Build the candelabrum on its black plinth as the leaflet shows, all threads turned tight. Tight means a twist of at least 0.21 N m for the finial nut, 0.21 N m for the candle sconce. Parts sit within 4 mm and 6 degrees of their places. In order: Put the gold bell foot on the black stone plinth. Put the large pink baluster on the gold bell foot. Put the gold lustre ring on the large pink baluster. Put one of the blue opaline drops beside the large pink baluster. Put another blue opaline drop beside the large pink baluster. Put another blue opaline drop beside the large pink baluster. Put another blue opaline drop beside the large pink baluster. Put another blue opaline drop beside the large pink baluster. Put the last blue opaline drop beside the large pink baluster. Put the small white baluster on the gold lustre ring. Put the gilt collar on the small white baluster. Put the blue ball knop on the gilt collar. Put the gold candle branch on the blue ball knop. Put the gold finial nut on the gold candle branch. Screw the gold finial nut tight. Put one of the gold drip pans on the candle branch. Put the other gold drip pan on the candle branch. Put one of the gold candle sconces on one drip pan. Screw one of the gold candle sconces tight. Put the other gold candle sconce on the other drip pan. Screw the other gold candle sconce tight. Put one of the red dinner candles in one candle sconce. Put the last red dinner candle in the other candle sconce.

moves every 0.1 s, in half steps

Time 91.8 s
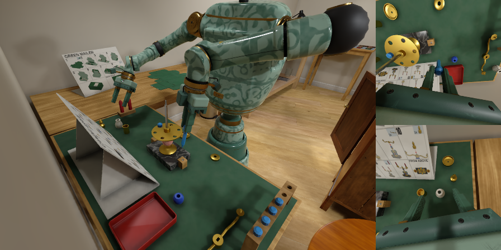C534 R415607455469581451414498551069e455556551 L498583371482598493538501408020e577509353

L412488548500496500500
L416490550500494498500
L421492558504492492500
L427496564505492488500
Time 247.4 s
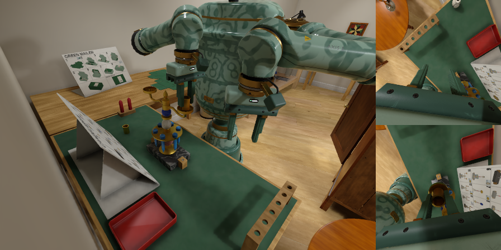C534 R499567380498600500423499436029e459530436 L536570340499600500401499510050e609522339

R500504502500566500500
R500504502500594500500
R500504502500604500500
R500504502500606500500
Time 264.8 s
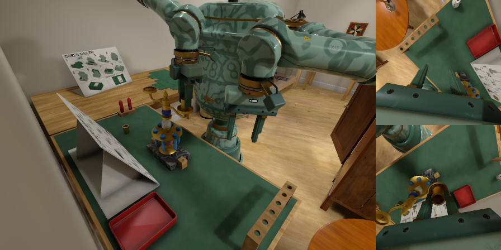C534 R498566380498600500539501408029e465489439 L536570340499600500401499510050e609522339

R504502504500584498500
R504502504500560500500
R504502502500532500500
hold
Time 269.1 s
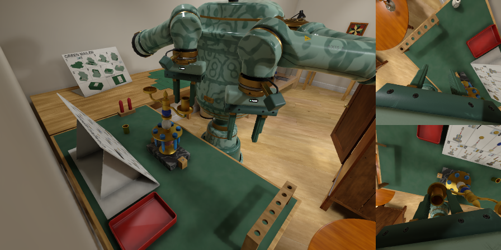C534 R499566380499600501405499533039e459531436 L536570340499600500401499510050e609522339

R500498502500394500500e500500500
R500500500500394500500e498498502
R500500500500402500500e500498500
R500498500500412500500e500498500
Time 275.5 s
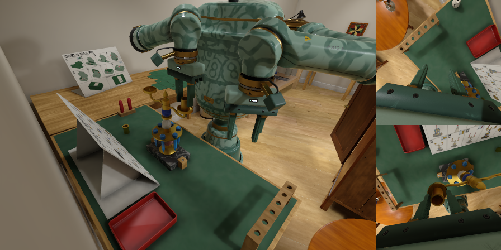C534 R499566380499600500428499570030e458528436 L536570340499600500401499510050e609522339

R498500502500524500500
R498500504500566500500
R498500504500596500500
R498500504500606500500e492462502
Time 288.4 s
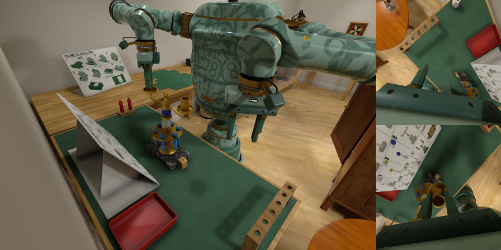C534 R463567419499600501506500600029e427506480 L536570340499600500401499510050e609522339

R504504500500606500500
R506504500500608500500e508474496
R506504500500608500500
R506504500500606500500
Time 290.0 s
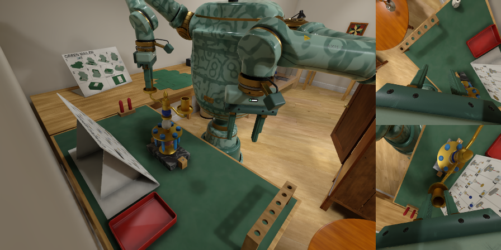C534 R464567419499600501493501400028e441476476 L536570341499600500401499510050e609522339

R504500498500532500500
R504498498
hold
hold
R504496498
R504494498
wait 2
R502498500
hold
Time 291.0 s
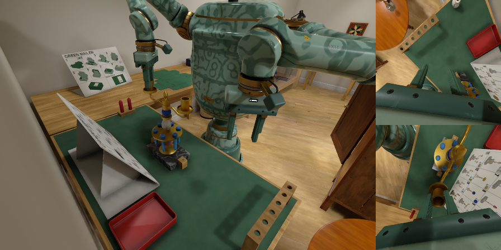C534 R464567419499600501484501401028e442475476 L536570340499600500401499510050e609522339

hold
hold
R500498500
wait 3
R502496500500478500511
R504494498500452500500
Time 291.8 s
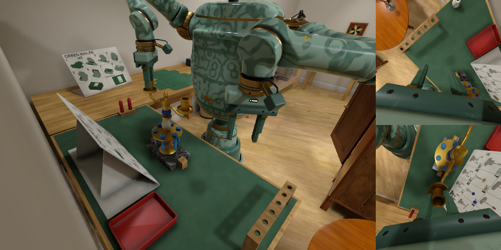C534 R464567419499600501491501400038e442475476 L536570340499600500401499510050e609522339

R504496498500426500500
R500500500500404500500
R498500502500394500500
R500500502500396500500
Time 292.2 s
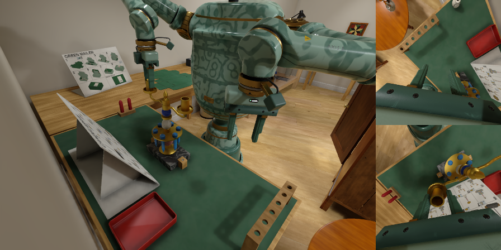C534 R464566418499600501556501417039e436483478 L536570340499600500401499510050e609522339

R502500502500394500500
R502500502500392500500
R500500500500394500500
R500500500500396502500
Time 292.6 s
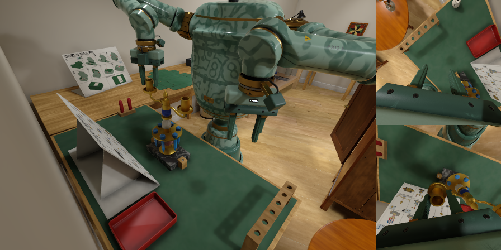C534 R464566418499600500599501485039e431492479 L536570340499600500401499510050e609522339

R500500502500396502500
R500500502502394500500
R500500500502394500500
R500500500500394500500
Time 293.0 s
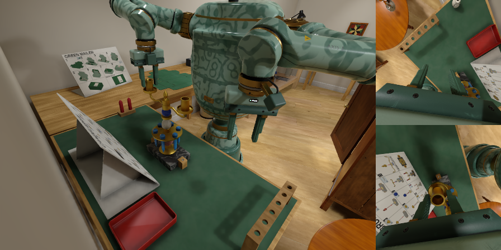C534 R464566418499600501579500562039e429500479 L536570340499600500401499510050e609522339

R500500502500394500500
R500500502500394500500
R502500502500394500500
R502500500500394500500
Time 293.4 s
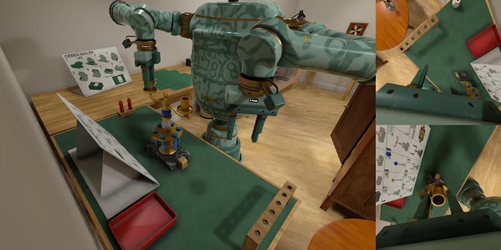C534 R464566419499600501508499600039e427509479 L536570340499600500401499510050e609522339

R500500500500394500500
R500500502500394500500
R500500502500394500500
R500500502500394500500
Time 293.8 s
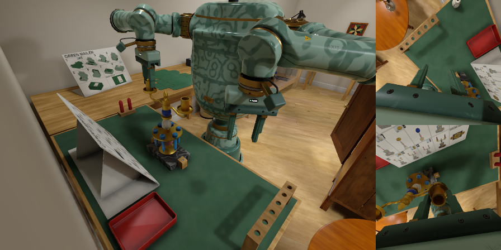C534 R464566419499600501432499574039e426517479 L536570340499600500401499510050e609522339

R500500500500394500500
R500500500500394500500
R500500502500394500500e504544494
R502500502500396500500
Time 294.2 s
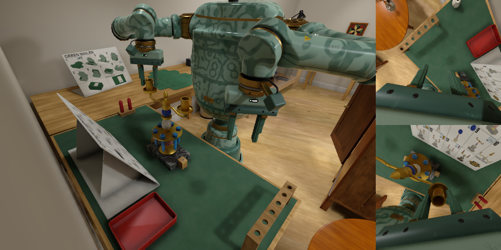C534 R464566418499600501401499511039e427525478 L536570340499600500401499510050e609522339

R500500502500402500500
R500500500500414500500
R500500500500430500500
R500500502500450500461e500506502
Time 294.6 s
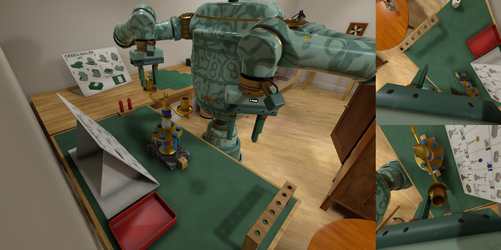C534 R464566418499600501421500438039e428532476 L536570340499600500401499510050e609522339

R502500502500486500500
R502498500500526500500
R502498500500566500500
R502498500500594500500
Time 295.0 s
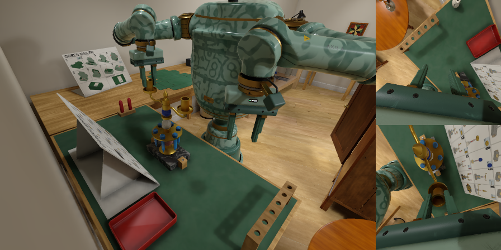C534 R464567419499600501413499452029e427528477 L536570341499600500401499510050e609522339

R502498500500604500500
R502498500500606500500
R502498500500606500500
R502498500500606500500
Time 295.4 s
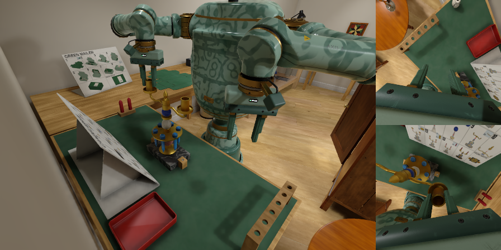C534 R464567419499600501405499531029e426519479 L536570341499600500401499510050e609522339

R502498500500606500500
R502498500500608500500e502466502
R502498500500608500500
R502498500500606500500
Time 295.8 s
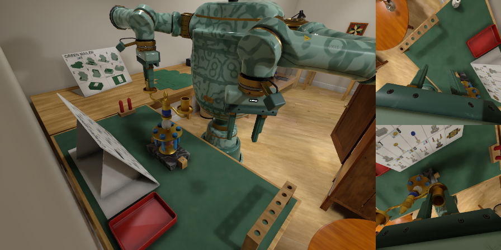C534 R464567419499600501458499591029e426511479 L536570340499600500401499510050e609522339

R502498500500606500500
R502500500500606500500
R502500500500606500500
R502500500500606500500
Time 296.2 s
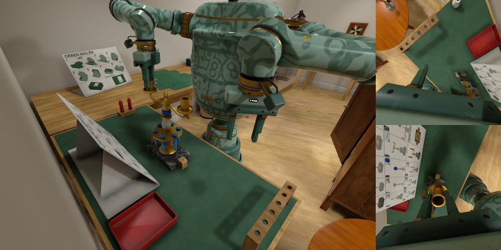C534 R464567419499600501538500592029e428503480 L536570340499600500401499510050e609522339

R502500500500606500500
R502500500500604500500
R502500500500604500500
R502500500500608500500
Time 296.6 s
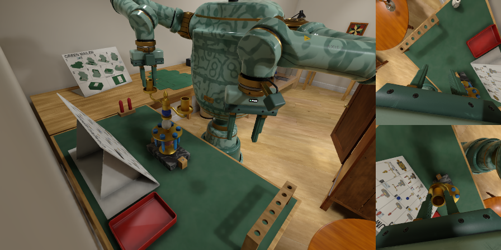C534 R464567419499600501594501535029e430494479 L536570340499600500401499510050e609522339

R502500500500606500500
R502500500500606500500
R502500500500606500500
R502500500500606500500
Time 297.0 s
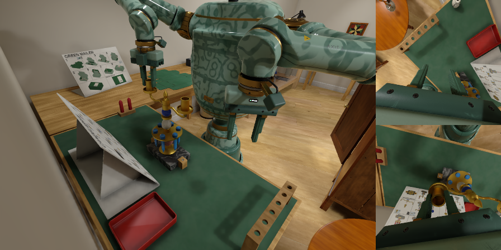C534 R464567419499600501589501455029e434486478 L536570341499600500401499510050e609522339

R504500500500606500500
R504500500500606500500
R504500500500606500500e520474493
R504500500500602500500e514484495
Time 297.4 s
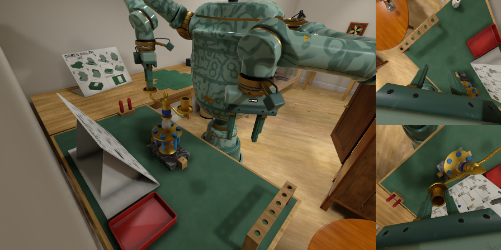C534 R464567419499600501528501404029e439478477 L536570341499600500401499510050e609522339

R504500500500584500500
R504500500500558502500
R504500500500530502500
hold
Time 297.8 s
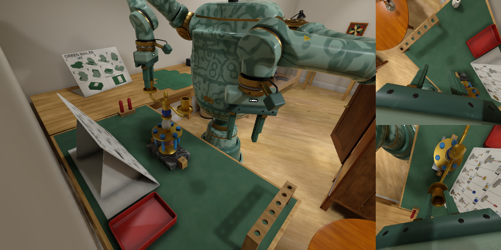C534 R464567419499600501481501402029e443474476 L536570340499600500401499510050e609522339

hold
R502500500500500500500
hold
hold
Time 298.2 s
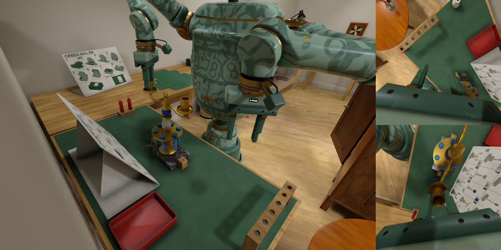C534 R464567419499600501480501402029e443474476 L536570340499600500401499510050e609522339

hold
R500500500500500500500
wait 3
R502500500500496500510
R502500500500476500500
R502500500500452500500
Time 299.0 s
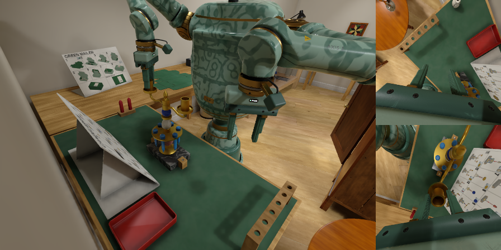C534 R464567419499600501487501401039e442475476 L536570340499600500401499510050e609522339

R502500500500424500500
R502500500500402500500
R500500502500396500500
R498498502500394500500
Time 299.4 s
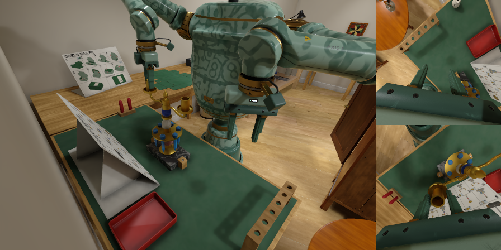C534 R464567419498600500553501415039e436483478 L536570340499600500401499510050e609522339

R500498502502394500500
R500500500502394500500
R500500500500394500500
R500500500500394500500
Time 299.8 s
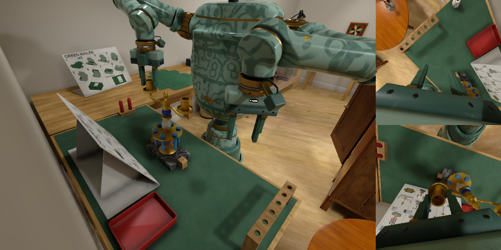C534 R464567419499600500598501482039e431492479 L536570340499600500401499510050e609522339

R502500502502394500500
R502500502502394500500
R500500500500394500500
R500500500500394500500
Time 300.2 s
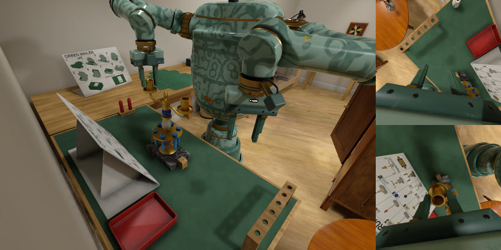C534 R464567419499600501580500560039e428501479 L536570340499600500401499510050e609522339

R500498502500394500500
R500498502500394500500
R500500502500394500500
R500500500500394500500
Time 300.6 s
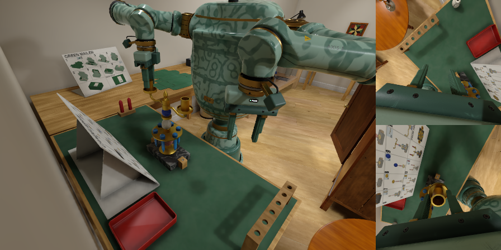C534 R464567419499600501511499599039e427509480 L536570340499600500401499510050e609522339

R500500500500394500500
R500500502500394500500
R500500502500396500500
R500500502500394500500
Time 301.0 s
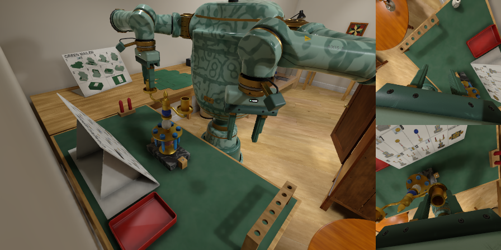C534 R464567419499600501435499576039e426516479 L536570340499600500401499510050e609522339

R502500500500394500500
R502500500500394500500
R500500500500394500500
R500498502500394500500e504544496
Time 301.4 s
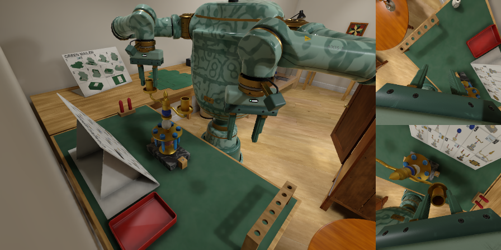C534 R464567419499600501400499503039e426524478 L536570340499600500401499510050e609522339

R500498502500400500500
R500500502500408500500
R500500500500426500500
R500500500500448500461
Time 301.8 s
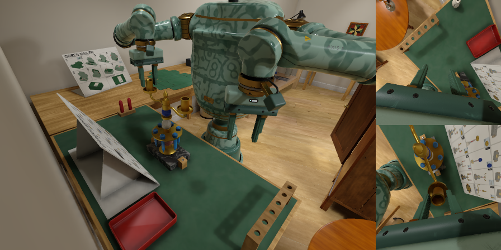C534 R463566419499600501421499438039e428532477 L536570340499600500401499510050e609522339

R502500502500486500500
R500500502500526500500
R500500500500564500500
R500500500500594500500
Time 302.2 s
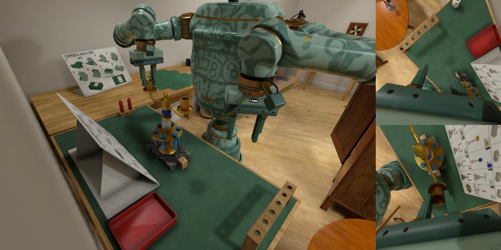C534 R464567419499600501413499451029e427530477 L536570340499600500401499510050e609522339

R500500500500606500500
R500500500500608500500
R500500500500608500500
R500500500500608500500
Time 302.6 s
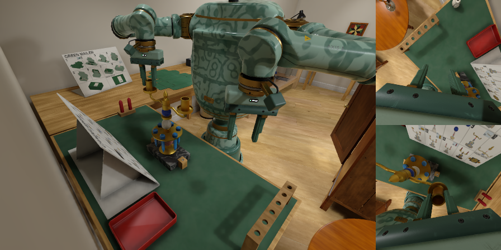C534 R464567419499600500405499530029e426521479 L536570341499600500401499510050e609522339

R498500500500606500500
R498500500500606500500
R498500500500608500500
R498500500500608500500
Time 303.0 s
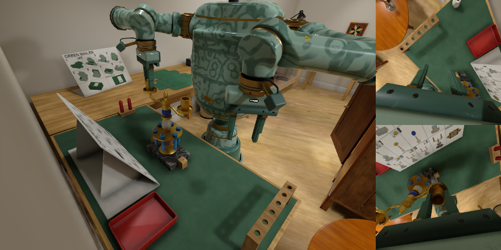C534 R464567419499600500457499590029e426512479 L536570340499600500401499510050e609522339

R498500500500606500500e504466502
R498500500500606500500
R498500502500608500500
R498500502500606500500
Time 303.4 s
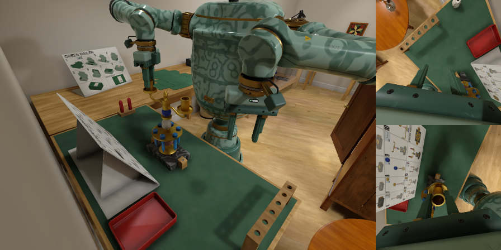C534 R464567419499600500538500592029e428504480 L536570340499600500401499510050e609522339

R498500502500604500500
R498500502500606500500
R498500502500608500500
R498500504500608500500
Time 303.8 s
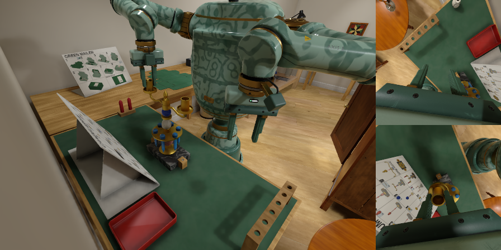C534 R464567418499600500594501535029e430496479 L536570340499600500401499510050e609522339

R500500504500606500500
R500500504500606500500
R500500504500606500500
R500500504500606500500
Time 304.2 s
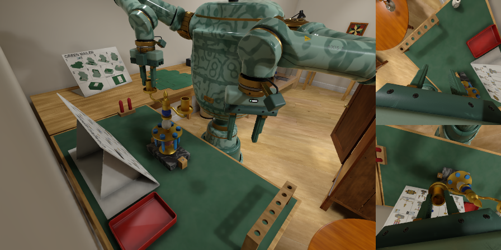C534 R463567418499600500590501456029e434487479 L536570340499600500401499510050e609522339

R502500504500608500500
R502502504500608500500
R502502502500606500500
R502502502500602500500e516480495
